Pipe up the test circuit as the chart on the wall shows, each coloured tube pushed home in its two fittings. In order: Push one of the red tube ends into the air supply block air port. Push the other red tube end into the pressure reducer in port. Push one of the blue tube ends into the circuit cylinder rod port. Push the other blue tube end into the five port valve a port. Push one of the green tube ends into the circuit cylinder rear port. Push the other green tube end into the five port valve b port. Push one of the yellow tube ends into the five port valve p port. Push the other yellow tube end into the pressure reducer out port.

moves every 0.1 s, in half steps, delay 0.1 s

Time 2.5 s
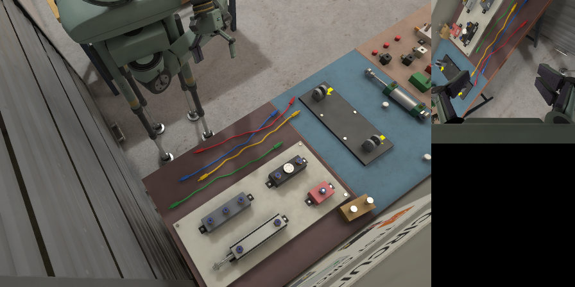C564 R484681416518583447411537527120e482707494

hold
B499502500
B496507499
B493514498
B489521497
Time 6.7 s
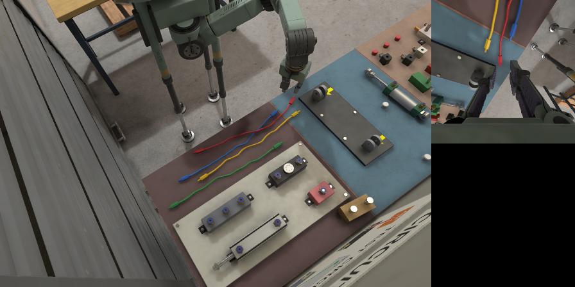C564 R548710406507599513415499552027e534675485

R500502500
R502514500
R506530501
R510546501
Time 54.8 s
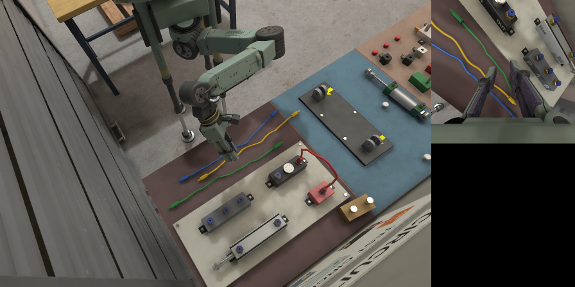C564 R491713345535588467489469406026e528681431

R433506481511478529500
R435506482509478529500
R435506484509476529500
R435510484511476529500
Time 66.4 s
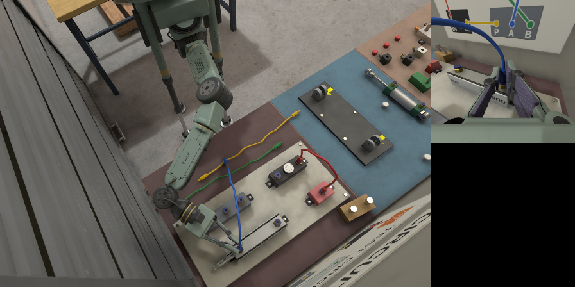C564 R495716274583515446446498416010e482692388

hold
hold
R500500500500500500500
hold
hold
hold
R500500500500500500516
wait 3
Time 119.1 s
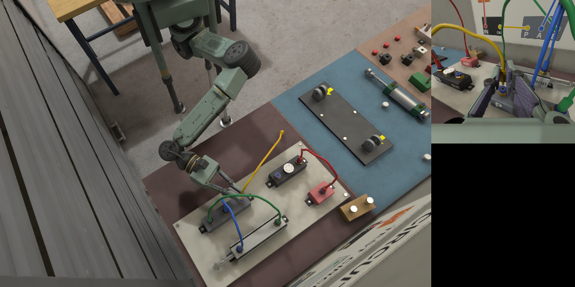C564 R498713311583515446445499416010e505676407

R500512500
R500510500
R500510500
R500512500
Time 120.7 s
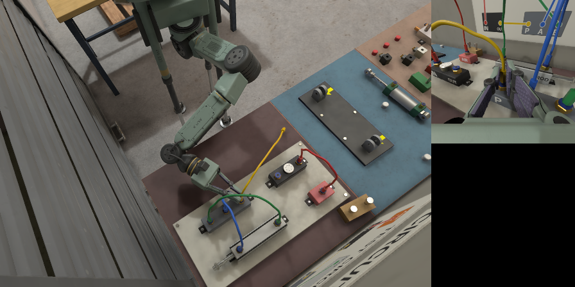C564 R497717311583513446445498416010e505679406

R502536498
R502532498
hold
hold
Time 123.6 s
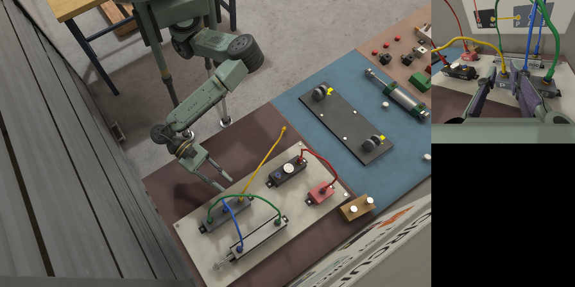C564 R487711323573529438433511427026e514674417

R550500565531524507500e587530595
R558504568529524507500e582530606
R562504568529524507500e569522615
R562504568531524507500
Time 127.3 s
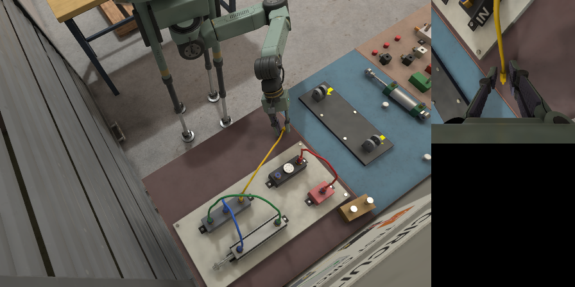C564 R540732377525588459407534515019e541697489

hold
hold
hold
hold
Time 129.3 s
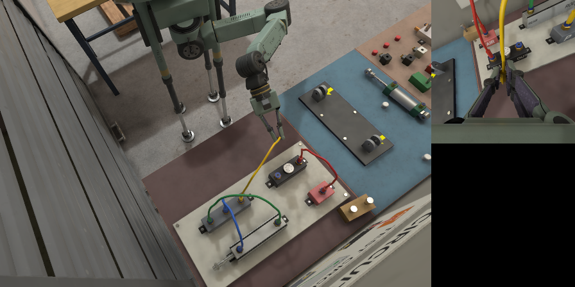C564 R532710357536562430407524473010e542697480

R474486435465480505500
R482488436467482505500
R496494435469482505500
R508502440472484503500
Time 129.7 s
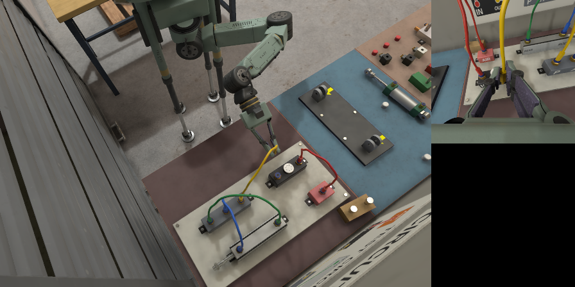C564 R526707343544546423411512456010e543700467

R515506449476486504500
R518508464482490502500
R512504481490494501500
R505502494
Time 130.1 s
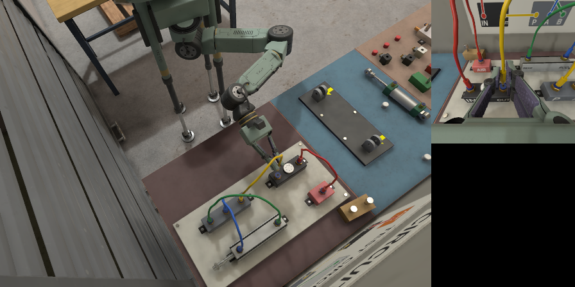C564 R529708333551534421416501446010e542707457

hold
R500500500
hold
R500500500
R500506500
R500512500498500502500
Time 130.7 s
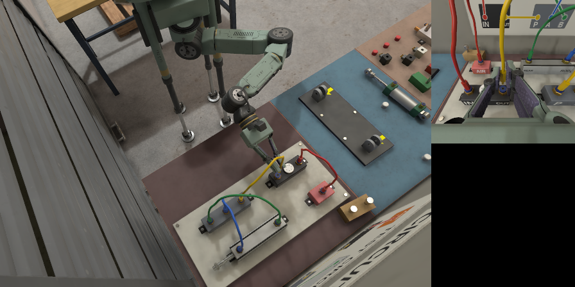C564 R529708332552532421416500445010e542708456

R500516498
R500518498498500502500
R500516500
R502514500
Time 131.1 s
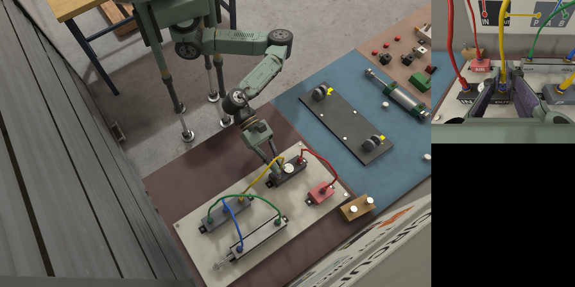C564 R529712331551532420416498445010e543712457

R502510500
R500510500
R500510500
R500510500
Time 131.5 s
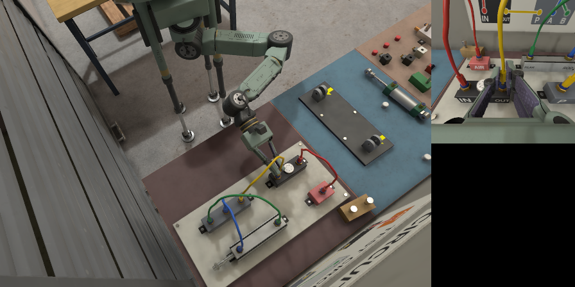C564 R530714331551532420416498445010e543713457

R500510500
R500512500
R500512500
hold
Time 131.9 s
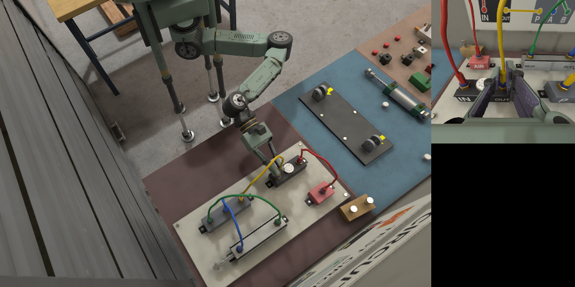C564 R530715332552531420416498445010e543714457

hold
hold
R500514498
R500520498504500502500
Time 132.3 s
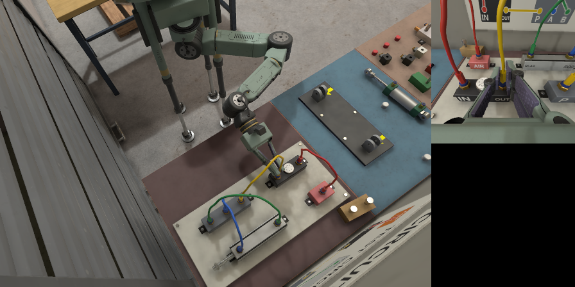C564 R530716332552531420416498445010e543714457

R500524498
R502528496506500505500
R502532496508500505500
R502536496510500505500
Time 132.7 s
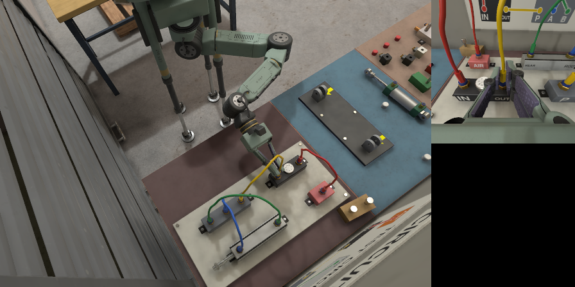C564 R530716332551530420416498445010e543715457

R502536496
hold
hold
R500520498506500505500
R500512498504500502500
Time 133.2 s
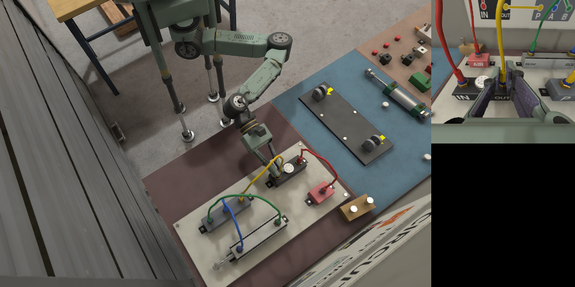C564 R530717332551531420416498446010e543716457

R500504498e502490502
R500500498502500500500e500486500
R500496498
R500494500
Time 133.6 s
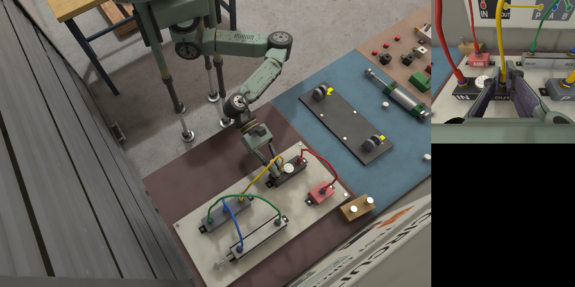C564 R530717332551532420416498446010e543714458

hold
hold
R500500500500500500500
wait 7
R500500500500500500516
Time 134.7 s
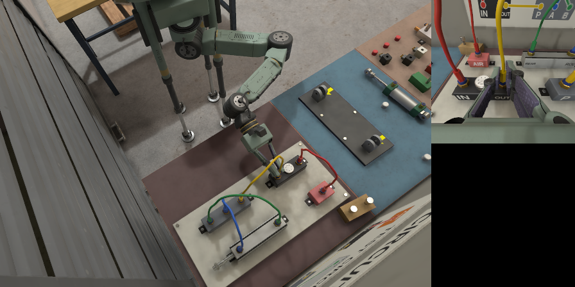C564 R530717331551533420416498446010e543714457

hold
hold
hold
hold
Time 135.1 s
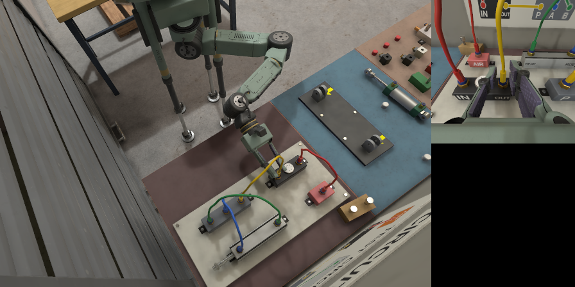C564 R530717331551533420416499446027e543714457

hold
R498498504
R490490515
R479480530504500502500
R467472547508500505500
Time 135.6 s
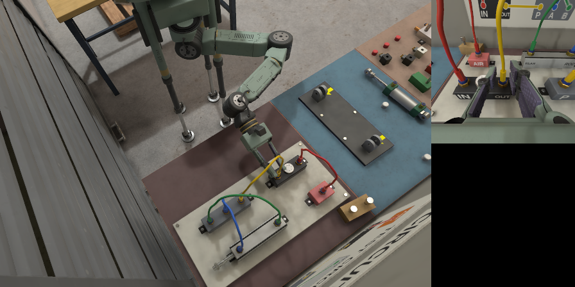C564 R528716334551533420416498446026e543712459

R460470556512500505500
R450468561515500508500e499452512
R440468558519500510500
R433468552521500512500
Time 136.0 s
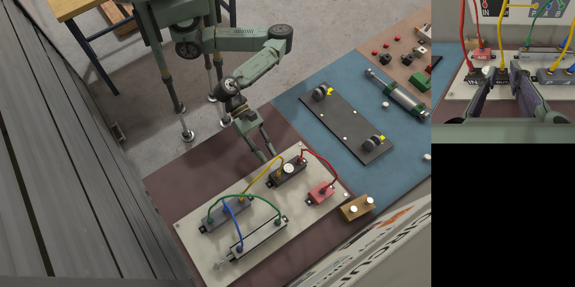C564 R519709346549542424416499446026e543704461

R436474542521500512500
R447478531517500510500
R462486520513500507500
R479492510
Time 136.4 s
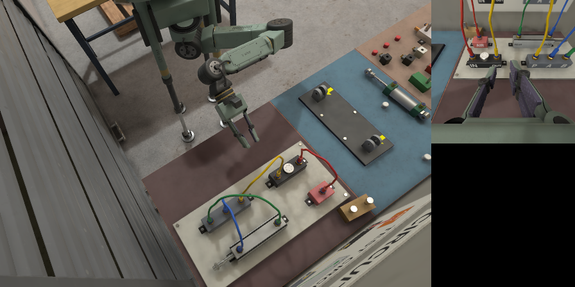C564 R507704354545555430416500446026e541696457

R492498503
hold
hold
hold
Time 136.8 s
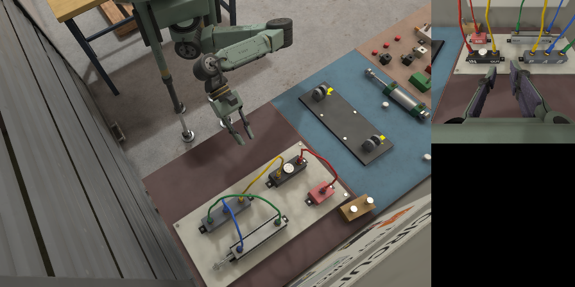C564 R505703355544557431416500446026e541695456

hold
hold
hold
hold
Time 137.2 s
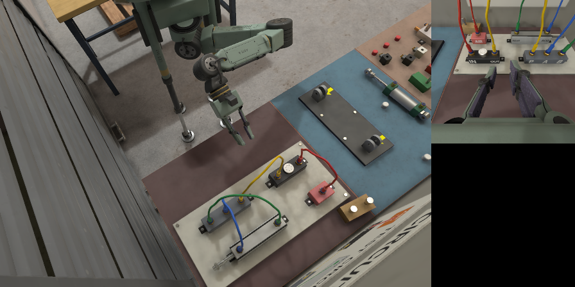C564 R505703355544557431416500446026e541695456

hold
hold
hold
hold
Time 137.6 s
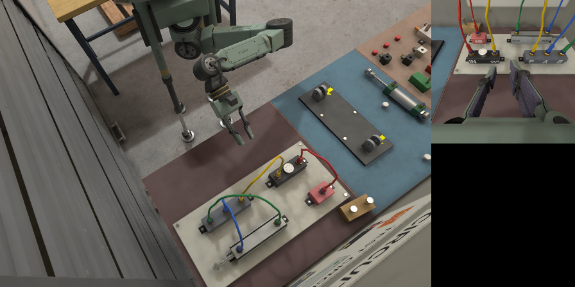C564 R505703355544557431416500446026e541695456

done
